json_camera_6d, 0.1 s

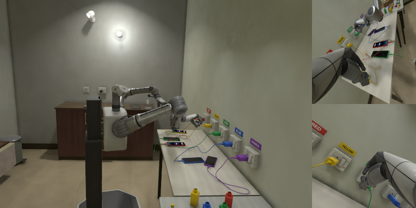R 367 173 1746, 68 71 19, 73 -67 -8, 0, tips 18 41 122, 19 62 124, 7 47 80, -11 43 71. L 55 78 2120, 2 99 13, -72 -8 69, 0, tips 18 -40 122, 19 -62 124, 7 -47 80, -11 -44 72. Base. Camera 690, 4 -98 -19
{"right": {"position": [0.367, 0.173, 1.746], "rotation": [-0.072, -0.197, 0.978, 0.734, -0.674, -0.082], "gripper": 0.000, "thumb": [0.018, 0.041, 0.122], "index": [0.019, 0.062, 0.124], "middle": [0.007, 0.047, 0.080], "ring": [-0.011, 0.043, 0.071]}, "left": {"position": [0.055, 0.078, 2.120], "rotation": [-0.694, 0.110, -0.712, -0.720, -0.077, 0.690], "gripper": 0.000, "thumb": [0.018, -0.040, 0.122], "index": [0.019, -0.062, 0.124], "middle": [0.007, -0.047, 0.080], "ring": [-0.011, -0.044, 0.072]}, "base": [0.000, 0.000, 0.000]}

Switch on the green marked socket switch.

{"right": {"position": [0.367, 0.173, 1.745], "rotation": [-0.072, -0.197, 0.978, 0.734, -0.674, -0.082], "gripper": 0.000, "thumb": [0.018, 0.041, 0.122], "index": [0.019, 0.061, 0.124], "middle": [0.007, 0.047, 0.080], "ring": [-0.011, 0.043, 0.071]}, "left": {"position": [0.055, 0.078, 2.119], "rotation": [-0.693, 0.110, -0.712, -0.720, -0.077, 0.689], "gripper": 0.000, "thumb": [0.019, -0.040, 0.122], "index": [0.019, -0.061, 0.124], "middle": [0.007, -0.047, 0.081], "ring": [-0.011, -0.044, 0.072]}, "base": [-0.010, -0.057, 0.004]}
